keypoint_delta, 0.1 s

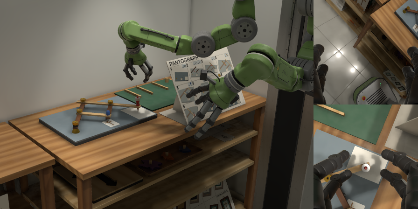R -62 619 1854, 17 91 39, 91 1 -41, 50, tips 18 -33 147, 18 33 147, -18 33 147, -18 -33 147. L 120 498 1157, -62 73 29, 8 -31 95, 126, tips 18 74 147, 18 -74 147, -18 -74 147, -18 74 147. Base. Camera 809, 1 38 93, 100 -2 0

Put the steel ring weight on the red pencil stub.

R499473500502500499502499499t500500500i500500500m500500500r500500500 L500500500500500500500500500 B500500500
